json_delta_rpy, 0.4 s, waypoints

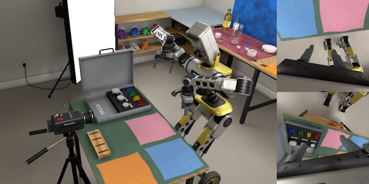R 268 -176 283, 22 13 -97, -50 87 0, 110. L 324 177 187, 0 0 -100, -38 -93 0, 60. Base. Camera 1185 1172 1130, -40 -74 -54, -89 46 3

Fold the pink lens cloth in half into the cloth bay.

{"right": {"position": {"x": -1.2, "y": -0.9, "z": 0.9}, "rotation": {"roll": 0.2, "pitch": 0.1, "yaw": -0.3}}, "left": {"position": {"x": 0.6, "y": -0.8, "z": 0.0}, "rotation": {"roll": 0.2, "pitch": 0.1, "yaw": -0.2}}, "base": {"forward": 0.0, "left": 0.0, "turn_left": 11.3}}
